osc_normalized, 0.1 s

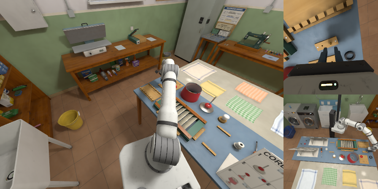R 698 -352 69, 0 0 -100, 100 2 0, 23. Base. Camera -2 125 772, 63 -21 -75, -32 -95 0

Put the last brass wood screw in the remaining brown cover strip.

[0.000, 0.007, -0.020, 0.000, 0.000, 0.000, 0.58, 0.000, 0.000, 0.000]
